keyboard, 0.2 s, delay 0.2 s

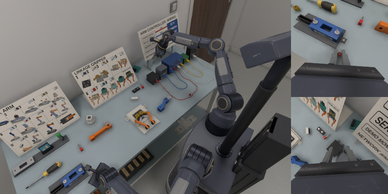R 11 817 1055, -47 88 0, 2 1 100, 41. L -352 980 293, -62 72 30, 43 0 90, 13. Base. Camera 1007, -5 76 65, 100 6 0

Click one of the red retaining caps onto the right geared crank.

L> d21 r23 w27 x13
